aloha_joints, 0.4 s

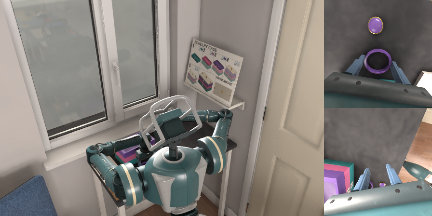R joints 95 49 -89 116 -85 92 124, 402 -180 115, 0 0 -100, -83 -56 0, 46. L joints 84 14 -94 97 83 -86 91, 407 -11 19, 0 1 -100, -12 99 1, 73. Torso joints 255. Base. Camera -859 457 1240, 78 -36 -52, -43 -90 -2
[1.459, 0.238, -1.642, 1.692, 1.447, -1.495, 1.580, 0.66, 1.652, 0.857, -1.555, 2.031, -1.490, 1.611, 2.158, 0.42, 0.255, 0.000, 0.000, 0.000]

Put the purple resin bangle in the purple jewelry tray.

[1.532, 0.244, -1.565, 1.714, 1.530, -1.580, 1.595, 0.62, 1.646, 0.873, -1.557, 2.059, -1.495, 1.606, 2.169, 0.42, 0.255, 0.000, 0.000, 0.000]
